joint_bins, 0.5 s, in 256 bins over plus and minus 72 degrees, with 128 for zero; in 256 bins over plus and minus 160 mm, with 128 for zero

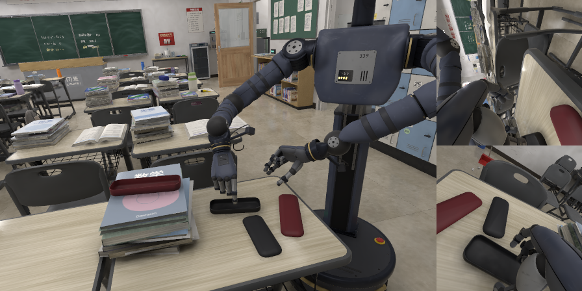R joints 38 44 -41 83 68 -58 -10, 596 -252 808, -7 10 -99, 85 53 -1, 45, tips 15 6 121, 15 88 122, 6 44 74, -10 40 66, -21 39 60. L joints 85 9 -123 90 55 5 -38, 474 -166 833, 57 -54 -62, 69 73 0, 71, tips 15 -5 125, 24 -90 126, 6 -92 125, -10 -40 66, -22 -39 59. Torso joints 682. Camera 1214 104 1267, -78 -51 -38, -52 85 -7

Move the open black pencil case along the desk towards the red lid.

130 125 127 125 127 128 128 120 128 128 128 128 128 128 128 128 128 128 128 128 128 128 128 162 92 91 124 116 158 199 193 128 131 128 128 127 128 129 127 128 128 128 129 128 128 128 128
